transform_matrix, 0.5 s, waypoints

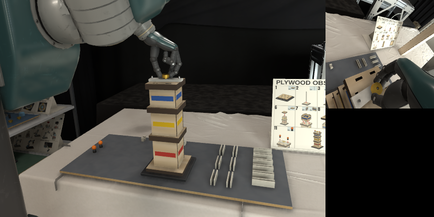R 476 -127 358, 0 0 -100, 57 -82 0, 19, tips 15 29 124, 24 63 126, 7 63 125, -10 43 56, -22 42 51. Base. Camera -336 -407 498, 90 33 -29, 33 -94 -5
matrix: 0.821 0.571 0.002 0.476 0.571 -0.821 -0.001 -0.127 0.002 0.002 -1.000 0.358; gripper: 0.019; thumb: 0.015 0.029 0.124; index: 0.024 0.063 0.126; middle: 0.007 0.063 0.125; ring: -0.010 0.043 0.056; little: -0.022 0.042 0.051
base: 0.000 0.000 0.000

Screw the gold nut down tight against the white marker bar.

matrix: 0.500 0.866 -0.001 0.476 0.866 -0.500 0.000 -0.126 0.000 0.000 -1.000 0.358; gripper: 0.022; thumb: 0.015 0.028 0.124; index: 0.024 0.064 0.126; middle: 0.007 0.064 0.125; ring: -0.011 0.043 0.055; little: -0.021 0.041 0.052
